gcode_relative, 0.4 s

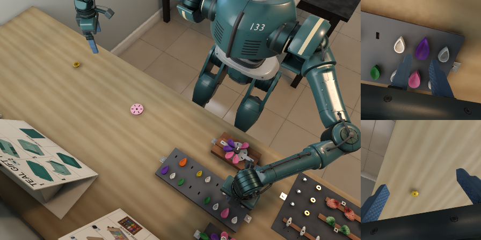R 360 -481 216, 1 0 -100, 76 65 1, 110. L 527 288 48, 0 0 -100, -1 100 0, 29. Base. Camera 806 255 962, -40 -29 -87, -59 81 1

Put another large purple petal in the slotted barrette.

T2 G91 G1 X-0.2 Y-0.7 Z-14.2
